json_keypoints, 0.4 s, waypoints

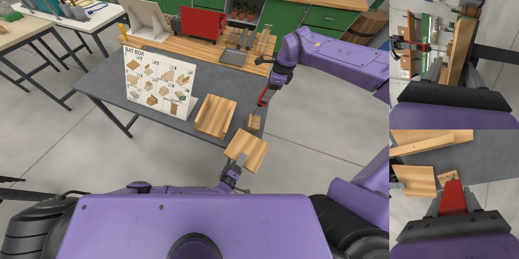R 542 -325 208, -2 -4 -100, 92 -40 0, 46. L 311 -231 10, 81 -58 0, 0 0 -100, 55. Base. Head 0 60. Camera 115 0 637, 50 0 -87, 0 -100 0
{"right": {"points": [544.1, -320.5, 328.2, 511.4, -312.0, 208.5, 572.0, -338.2, 208.2]}, "left": {"points": [214.0, -161.4, 9.3, 311.6, -231.6, -27.8, 311.3, -231.4, 47.5]}, "base": [0.0, 0.0, 0.000], "head": [-0.001, 1.052]}

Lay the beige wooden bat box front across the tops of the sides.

{"right": {"points": [544.6, -321.4, 345.1, 516.2, -314.7, 225.4, 567.5, -336.8, 225.1]}, "left": {"points": [214.1, -162.3, 8.8, 312.1, -231.6, -0.7, 312.1, -231.5, 19.3]}}
